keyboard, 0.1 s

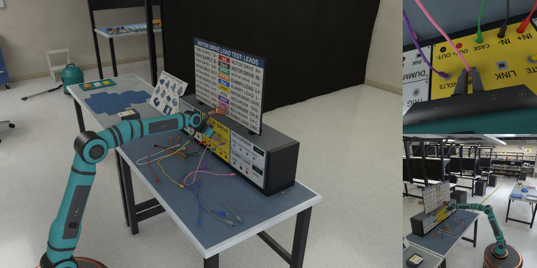R 67 904 1712, 60 71 36, -52 0 85, 10. Camera 1070, -1 46 89, 100 2 0

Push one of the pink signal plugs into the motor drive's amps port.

> a1 x10
